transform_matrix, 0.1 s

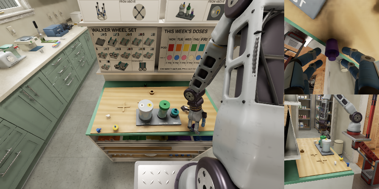R 494 -148 52, -31 -30 -90, 71 -70 -1, 51, tips 18 -33 146, 18 34 146, -18 32 146, -18 -33 147. Base. Head 0 47. Camera 206 190 657, 68 0 -73, 0 -100 0
matrix: 0.629 0.714 -0.307 0.494 0.647 -0.700 -0.302 -0.148 -0.431 -0.009 -0.902 0.052; gripper: 0.051; thumb: 0.018 -0.033 0.146; index: 0.018 0.034 0.146; middle: -0.018 0.032 0.146; ring: -0.018 -0.033 0.147
base: 0.000 0.000 0.000
head: 0.002 0.822

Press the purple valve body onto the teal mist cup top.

matrix: 0.629 0.715 -0.306 0.495 0.648 -0.699 -0.303 -0.149 -0.430 -0.008 -0.903 0.052; gripper: 0.044; thumb: 0.018 -0.028 0.146; index: 0.018 0.029 0.146; middle: -0.018 0.027 0.146; ring: -0.018 -0.028 0.147
